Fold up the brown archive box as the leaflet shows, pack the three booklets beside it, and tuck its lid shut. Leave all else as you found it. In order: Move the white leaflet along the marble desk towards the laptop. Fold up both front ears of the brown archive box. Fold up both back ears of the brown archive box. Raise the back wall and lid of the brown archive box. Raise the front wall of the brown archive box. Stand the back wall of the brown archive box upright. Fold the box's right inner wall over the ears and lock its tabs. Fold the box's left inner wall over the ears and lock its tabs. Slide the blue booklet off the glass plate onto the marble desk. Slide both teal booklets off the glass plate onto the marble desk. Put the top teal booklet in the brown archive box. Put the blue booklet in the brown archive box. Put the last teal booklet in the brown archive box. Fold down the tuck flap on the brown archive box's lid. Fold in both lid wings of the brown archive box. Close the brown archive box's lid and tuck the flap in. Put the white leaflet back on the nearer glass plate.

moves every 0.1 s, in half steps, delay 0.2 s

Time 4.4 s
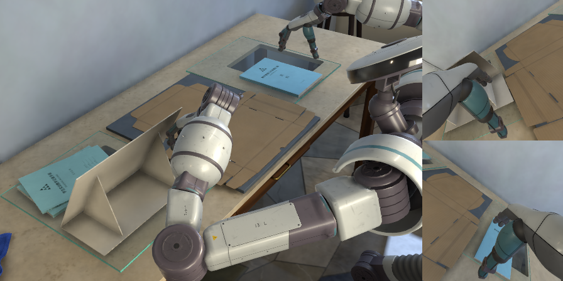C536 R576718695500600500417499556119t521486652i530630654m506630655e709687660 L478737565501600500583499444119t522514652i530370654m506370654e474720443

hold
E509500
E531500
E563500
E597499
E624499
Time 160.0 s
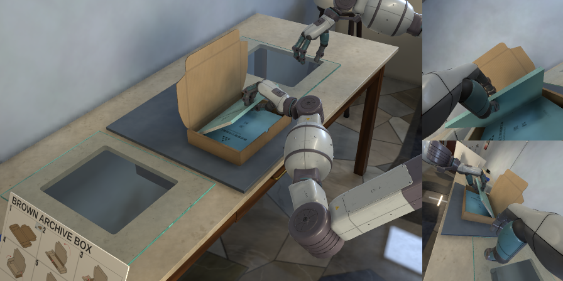C536 R589730700485599494408484464048t521524653i530592655m505592654e720705676 L528739631442567546551575458005t523463653i531437653m507437652e559743480

L507514496496500495500t500498499m500497500
L503508497496500495500t501498499i500498500m500498500
L503506497496500495500t501500499i500496500m500496500
L503506497496500495500t500503499i500490500m500490501
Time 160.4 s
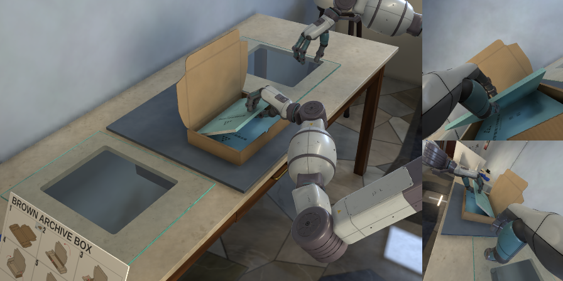C536 R589730700485599494408484464048t521524653i530592655m505592654e720705676 L530743629443568545553573457010t522465654i532434654m507435652e561744479

L503506497496500495500t499506499i499485501m500485502
L503506497496500495500t499509499i499484501m499484502
L503508497496500495500t499511499i499485501m499485501
L503508497496500495500t499511499i499489500m499489500
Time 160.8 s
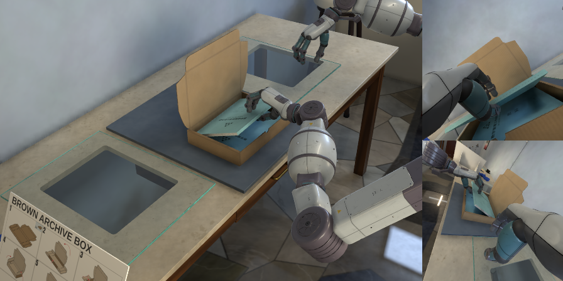C536 R589730700485599494408484464048t521524653i530592655m505592654e720705676 L531745629445571543555570455025t523471653i532425654m507425653e560744479

L503508497496500495500t499507500i499493500e494492499
L503506497496500495500
L503504497496500495500
L502504499t500496500
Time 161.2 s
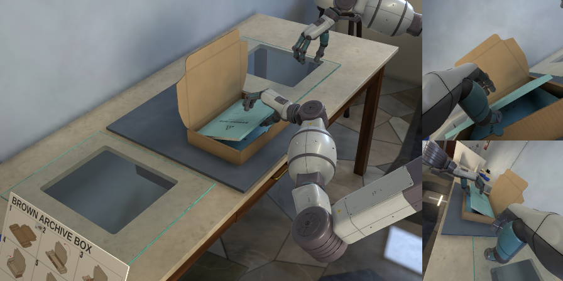C536 R589730700485599494408484464048t521524653i530592655m505592654e720705676 L531748628447574541557567453057t521486652i530409654m506409654e560743479

L506500495t500494500
L533496473496500495500t500493500
L560490451491500489500t500493501e497496474
L565468447485500481500t500493501e485480484
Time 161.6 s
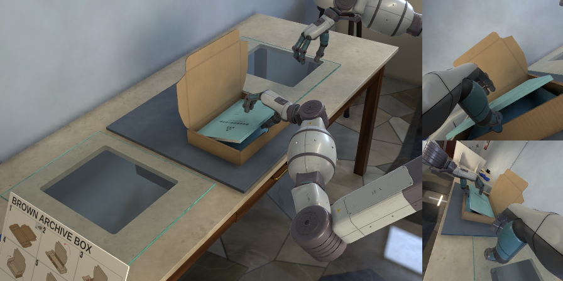C536 R589730700485599494408484464048t521524653i530592655m505592654e720705676 L533748627449576540559565452056t521485653i530408654m506408654e560744478

R499494493500500503500t500498500i500502500m500502500 L553446454481504477500t500502500i500495500m500495500e473464496
R499470464496502514500t500495500i500506500m500505500 L526428459490522485500t500507500i500492500m500491500e466446455
R498444432490504526500t500492500i500509500m500509500 L500416459506542498500t500511500i500489500m500489500e464430403
R499426413487506531500t500490500i500510500m500510500 L489406455515552503500t500510500i500490500m500490500e467416374
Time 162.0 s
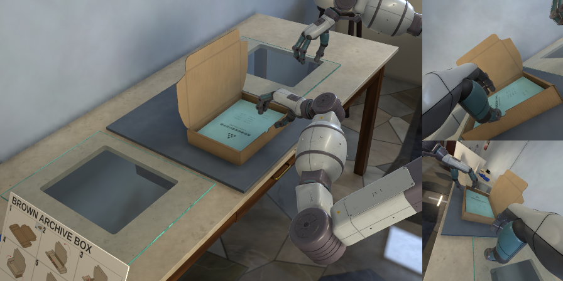C536 R589729699483598493409482464050t521523653i530593655m505593654e723706676 L546740616460585534564553444055t521481653i530406654m506406654e555737472

R498426406485506533500t500490500i500509500m500509500 L489404455518554503500e474404374
R498428412487504534500 L487406459517554502500t500502500
R498434419485504533500 L485410463517552502500t500499500
R498448434487504526500 L486426470514544501500
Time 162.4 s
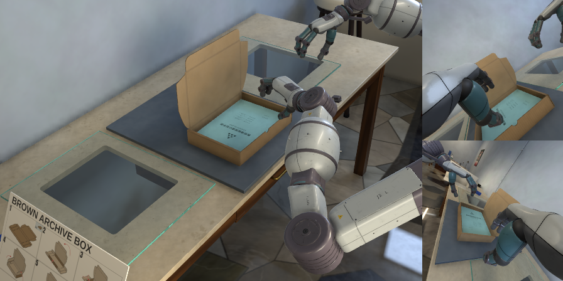C536 R587713680460591487414458470072t521512653i530605655m505605654e735709674 L544721608474580554539560430077t521492653i530395654m506394654e550717446

R497460448491502520500 L488442476511534501500
R496464457492502519500 L491452479510528500500
R496468460493502516500 L489458480510526500500
R499474467494502512500e510502497 L493466485508520501500e495432475
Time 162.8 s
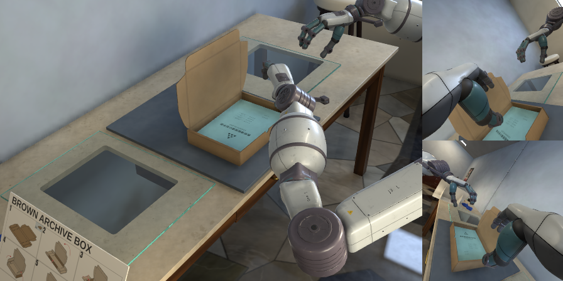C536 R586701666444581482423441476076t521510653i530606655m505606654e740712672 L543706602491574567516567428076t521490653i530394654m506394654e548698433

R499482477495500509500e509500498 L492474491506514501500e497450487
R499486483496500508500 L494480492503512500500e496458493
R497488484498500507500 L494482492503510500500e499470493
R499488483497500505500 L496482493504510499500e501480494
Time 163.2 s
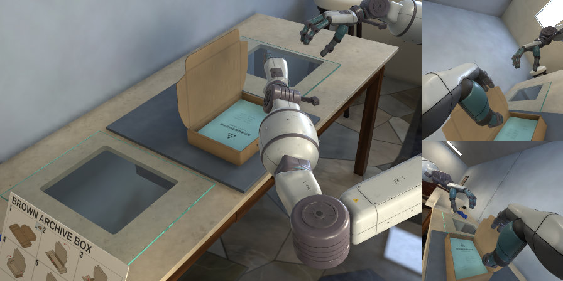C536 R585696659437575480428434479076t521510653i530606655m505606654e742712672 L542699600499570571506571430076t521490653i530394654m506394654e547686429

R500486482495500507500 L495482494504510499500e500496497
R500488482496502508500 L495482494503510500500e501516502
R499488483498502507500 L498482494503510500500e503528503
R497484484498500507500 L496480493503510500500e504532502
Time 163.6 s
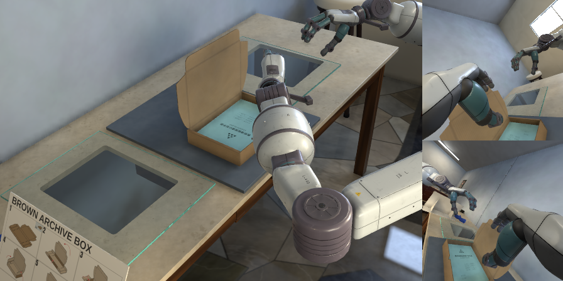C536 R585693655434571478431430481076t521510653i530606655m505606654e743713671 L541695598505568573501573431076t521490653i530394654m506394654e547685429

R499488483498500507500 L498484491503510500500e504528502
R500492490 L499488496503508500500e501514504
R500498497
hold
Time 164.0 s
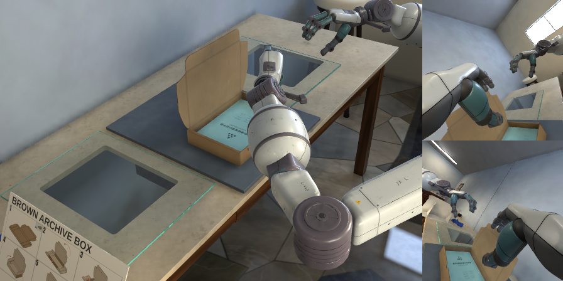C536 R585690652430568478435427482076t521510653i530606655m505606654e743714671 L541691597510567574496574433076t521490653i530394654m506394654e548690429

hold
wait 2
R497500500
R496502498 L500502500
hold
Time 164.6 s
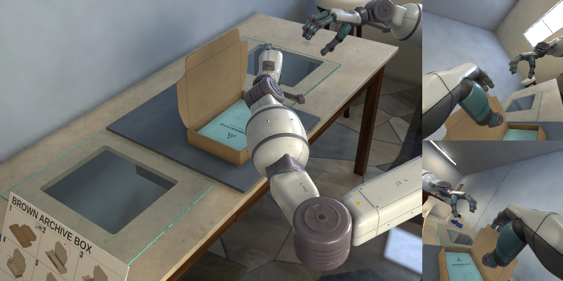C536 R584690652430568478435426482076t521510653i530606655m505606654e743714671 L541690597510567574495575434076t521490653i530394654m506394654e548690429

hold
hold
B502501500
B511504500
B524510500
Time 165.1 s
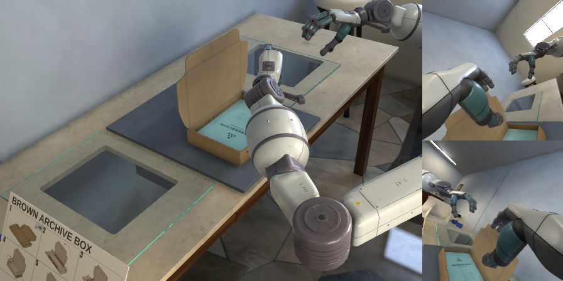C536 R584690651430568478435426482076t521510653i530606655m505606654e742714671 L541691597510567574495575433076t521490653i530394654m506394654e548690429

L490506503 B537516500
R485508504 B547520500
B553522501
B553522501
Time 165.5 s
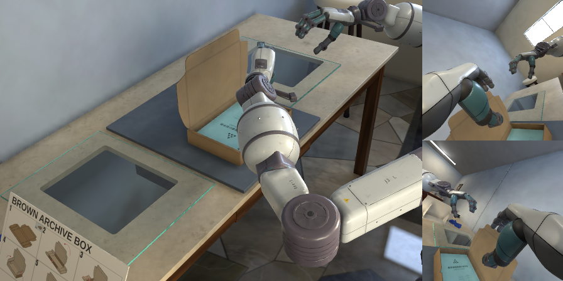C536 R573690655430567478435426482076t521510653i530606655m505606654e728714675 L529690600510567574495575434076t521490653i530394654m506394654e533690434

B549520500
B541517500
B529512500
B515507500
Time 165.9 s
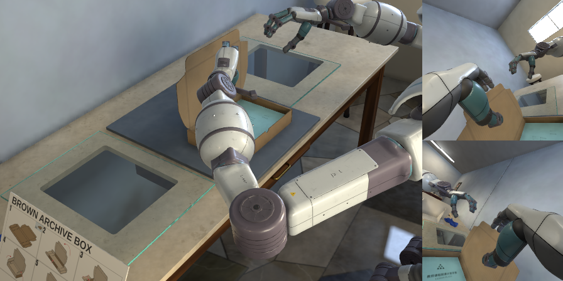C536 R548690662430568478434427482076t521510653i530606655m505606654e705714682 L504691607510567574495574433076t521490653i530394654m506394654e510691440

hold
hold
hold
hold
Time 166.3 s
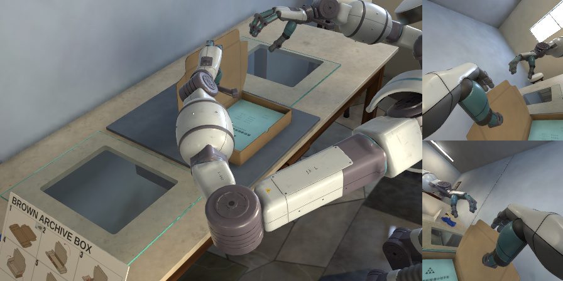C536 R541690664430568478434427482076t521510653i530606655m505606654e701714683 L498691609511567574495574433076t521490653i530394654m506394654e506691441

hold
hold
hold
hold
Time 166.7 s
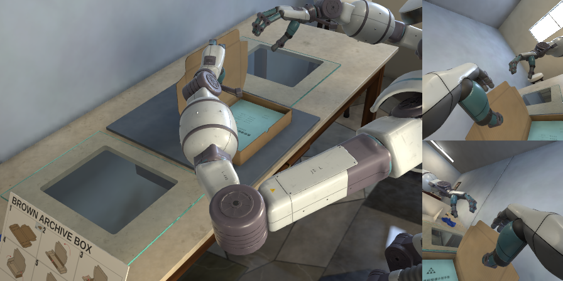C536 R542690664430568478435426482076t521510653i530606655m505606654e701714683 L499691609510567574495574433076t521490653i530394654m506394654e506691441

hold
hold
R460502517498500501500 L475502533
R424502533497502503500 L452502568502498499500
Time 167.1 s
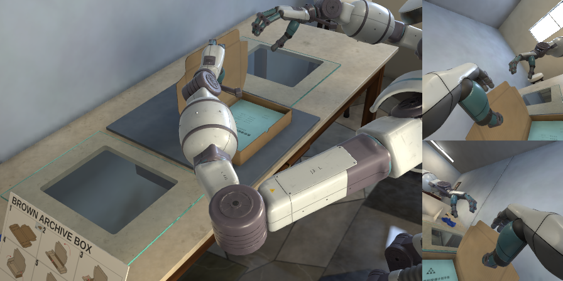C536 R542690663430568478435426482076t521510653i530606655m505606654e701714683 L499690609510567574495575433076t521490653i530394654m506394654e506690441

R406506543496502501500 L440508585502496496500e471518585
R407506545496502501500 L440508585e474512585
R414502539497502503500 L445502578502496499500
R421504536e417508493 L452504570502496499500
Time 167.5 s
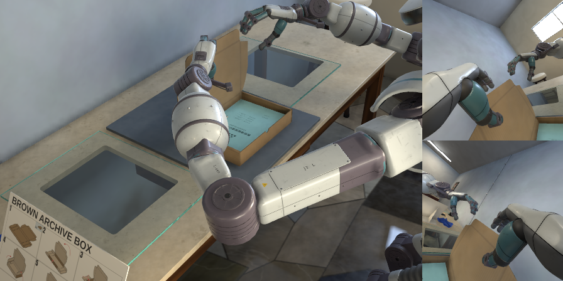C536 R527691671429566476435425485076t521510653i530606655m505606654e681719683 L489692623510566574497575434076t521490653i530394654m506394654e501695458

R441522525 L465522552
R464540516501500502500 L477540532501500502500
R487542506505494506500 L492544512505506509500
R502532499511486514500 L504534499511514514500
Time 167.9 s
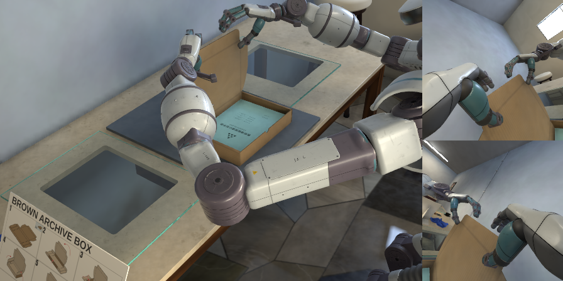C536 R512695677429566476436425486076t521510653i530606655m505606654e668723681 L480695636510566575499575434076t521490653i530394654m506394654e499701472

R511522491518478522500 L512522490518522519500
R515514490520472528500 L513516487522530524500e528582534
R515518490520466528500i500498500 L513520487524534527500e526570541
R512526493520466528500t496501500i500497500 L510528490521534526500i501504501
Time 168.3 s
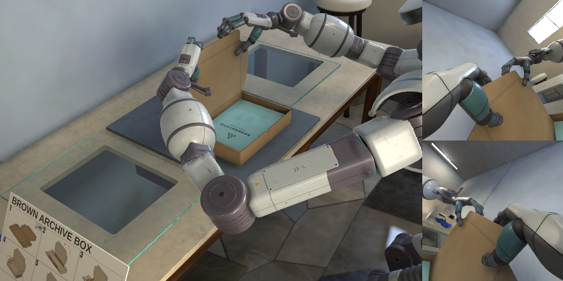C536 R513700676424559473448420471077t524509653i530608655m505606654e663734674 L481701635513559580482580443077t522490653i529391654m506394654e504718478

R509536495520468522500t494501500 L509538492517530525500t496500500
R506542495518472516500t493500500i501495500 L508542494512526521500t495501500i501507501
R502530496512482508500t492498500i501493500 L504532499506518513500t494502500i501509501
Ri501492500 L500518503i501511500
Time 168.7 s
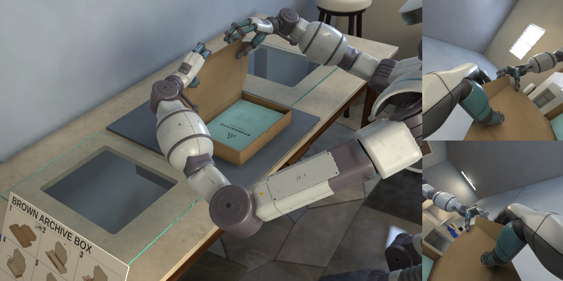C536 R516704674422551463471419450076t525512653i529611654m505606654e655739668 L484705633521550584456582462077t524489653i529388654m506394654e508727485

R497506503503498500500t493496500i502492500 Lt496500499i501503500
Rt493495499 Lt498496500m500501500
Rt493494499i502493500 Lt499492499i501504500m500503500
R498506504503500497500t492493499i501494500m500501500 L498504501497500503500t499493500
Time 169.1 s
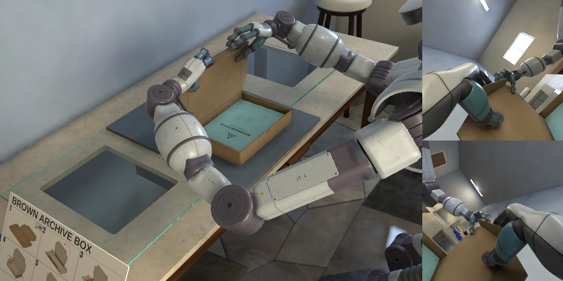C536 R516706673423550461475420446073t523513654i529608654m505606654e654740668 L485708633524550583452581466076t523488653i529390654m506394654e508728487

R508506501511510486500t492491499i501496501m500502500 L505502493481490508500t499498500i501505500m500501500
R519504495522522470500e568450548 L512500483465478513500t499506500i501504500m500497500
R528500490525526461500t494493499e578424561 L518496475457474517500t499510500i501503500m500496500
R528500487527526460500t501500500 L518498475455474518500m500497500
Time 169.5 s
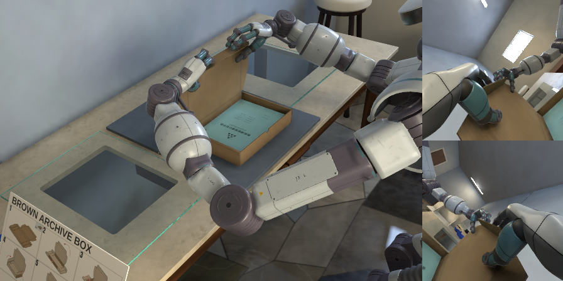C536 R517707673425558467466424444080t518507653i530608654m505607654e661735673 L485708632518558579451575456069t522482653i529389654m506396654e505721480

R519500492527524457500t505503501 L513498481454476517500t500505500m500498500
R513498497526520456500t506504501 L508498488453478515500i500504501m500500501e469380484
R506496501525514454500i500494500m501498501 L503494495450484515500i500504501m500503501
R500494503525508451500 L498490501447492514500m501505501
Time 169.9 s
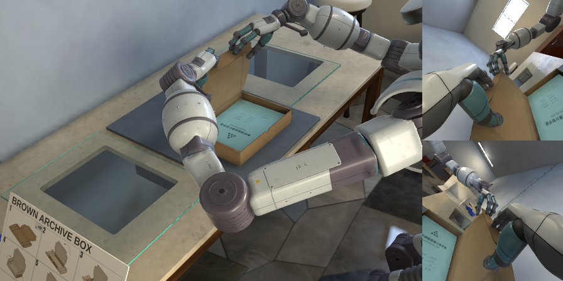C536 R524705671442581492437450441084t519506653i531608655m505611654e670716684 L488707626496581558454551427082t521492653i530390654m505388654e498697470

R492494506529500450500i499495500m502494501 L492490506447502517500i500504500m501508501
R488494510531492452500m502492501 L488494510448510519500m501509501
R487498513532484454500m502490501 L485494510450512518500m501510501e489426588
R487500516530478455500i499498500m502490501 L482494510453514515500i500501500m502511501
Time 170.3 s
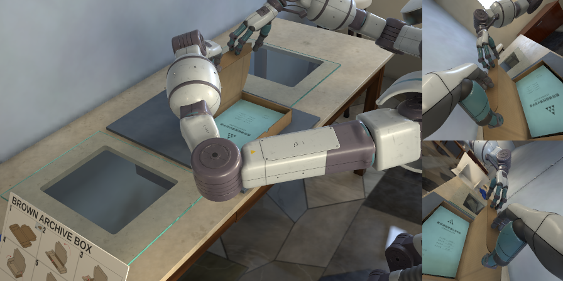C536 R525701671469595510425483436082t521507653i530606655m505614654e656698688 L489702624484595528452517414082t521492653i530393655m505386654e494680483

R485504520527470463500i500499500m502489501 L475492510471514506500i500499500m502511501
R484508521523462474500i500501500 L465488511491512495500i500498500m501509501
R484510521519456479500i500502500m501494501 L459480510502510490500i500498500
R485510523516452482500e446464482 L462474513507506487500m499498500
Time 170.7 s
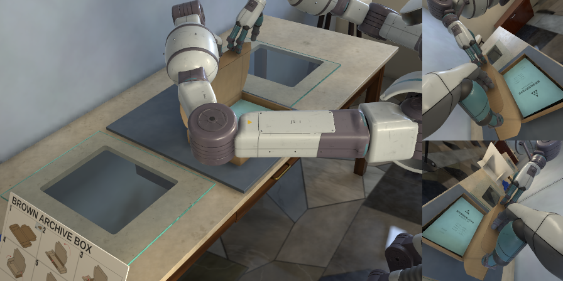C536 R523697673488596524439512422077t521508653i529604655m506606654e640686685 L485698625479597509442495419077t521492653i530394655m507396655e494672496

R486510521509450485500i500502500m501500502e448468480 L458482521506500485500m499495500
R485514523501450492500i501501500m501503502 L453492528501496486500m500494499
R483516524495454494500m500505502 L449502529499492486500
R483520524489458496500m500507502 L452510526500492484500m500498500
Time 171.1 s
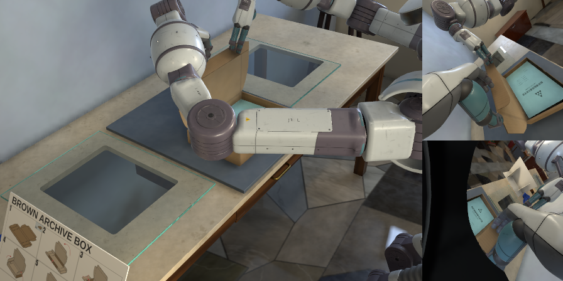C536 R520696676485595526473521406076t521508653i529608655m506600654e629681681 L477694628490599514439505421078t521492653i530392655m506394655e494673503

R490526519476474502500m500508502 L469524515506496488500
R497534515464492503500m500510502 L486538501510498490500e500530487
R502538512461502506500m500511502 L498546494512500490500e499538473
R500540510467506507500m500512501 L501544494514502489500e500542474
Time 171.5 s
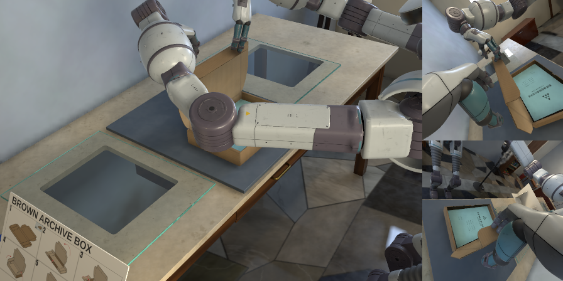C536 R518698679478597505497505400076t521508653i530608655m506601654e624684678 L469697633500599516443513419080t521492653i530392655m506391655e495676507

R499542506488512504500m500510501 L502540496511504491500
R498542501510518502500 L503532497508504494500
R499538498520524499500 L504518499505500496500
R498532501523530497500m500498501e544508519 L504510499502496499500
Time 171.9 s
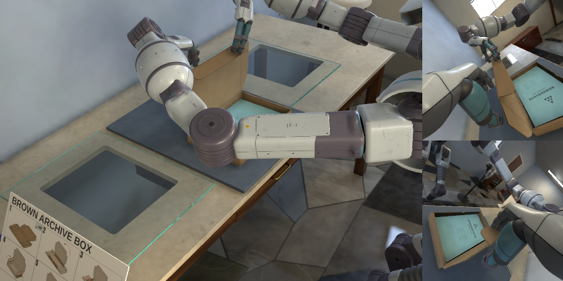C536 R518704680471595488492485401083t521508653i530608655m506614654e629692680 L470705632508597524443524422080t521492653i530392655m506391655e495684503

R498522504517534496500m499495501e542504517 L507504499500492500500
R501518504512536496500t500502500i500499500m499501500e541506516 L508504501500488500500i501500500
R503516503506538498500t501511500i500493500m499496500e543512514 L511506501499482498500
R504514499501538502500t503520499i499487500m499493500e547516513 L516504500499476498500
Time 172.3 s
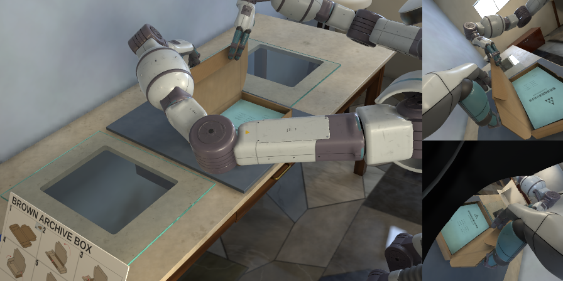C536 R518708680472596505472497404085t520508653i530608655m507618655e637694683 L471706631508596526447526419080t520493653i529392655m506391655e495685499

R504510492497538505500t505524498i499486499m498489500 L520504502498470501500t503498501
R499508483494540505500t507517500i500493500m496490501 L525504505500466500500t505496501
R492506478494540505500t508509501i500502500m494491501 L529502510502466499500
R486504473495538507500t510504501i500507500m492494500 L527504511502470499500t508491502
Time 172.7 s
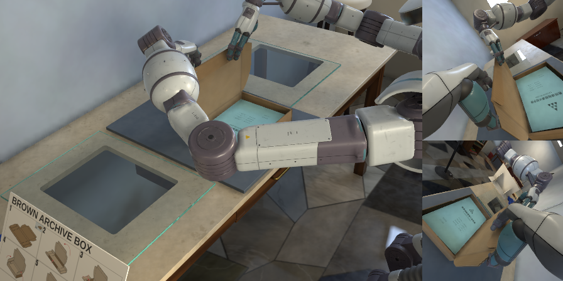C536 R520708679473596511451496413072t513515652i529594654m513621654e645697685 L474707631502597525463524411085t516498652i530392655m506391655e494684491

R486504480497528505500t512504501i500508500m491497500 L519504510502482499500t509489502
R488504489t515506502i500507500m491502500 Lt511487502
Rt516507503i500505501m491504501 Lt512486501
R489502496498514504500t516506503i500505500 Lt513486501
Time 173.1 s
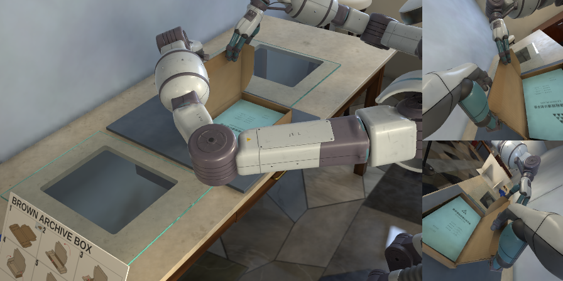C536 R519708675473595512439493421081t505505651i529601654m515612654e648698686 L478707632498597525477524406086t516499653i530392655m506391655e494683487

Ri500503500 Lt513487501
R492502496t513513502i500499500m493505501 Lt514488501
Rt511520502i500494500m494503501
Rt510528500i500490499m495500500 Lt511490500
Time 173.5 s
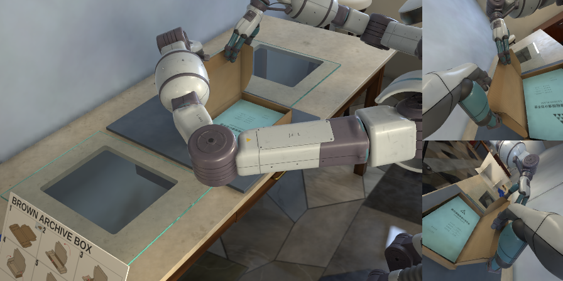C536 R519708675473595513438493422087t511501652i530605655m511610654e649699686 L477707632498597526477525406081t520493653i530392655m506391655e494683487

Rt510526500
Rt510519501i500498500m495501500 Lt506492500
Rt507511501i500504501m496503501
Rt504504501i500507501m496504501 Lt503494500
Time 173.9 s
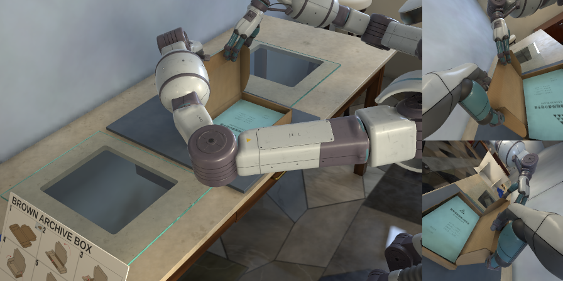C536 R519709675472595513437492423072t516511653i530596654m510611654e649699686 L477707632498597526478525406078t526490654i529392655m506391655e494683487

R496500498t503500500i500507500m496506500 L507500502t502495500
R513500487495492507500t502500500i500505500 L521502491504504499500t501495500e500500482
R535502474490478513500t502500500i500504500m497507500 L538506474509510498500t500496499e502508462
R556506465484468515500 L554512461511514501500t500496500i502502500
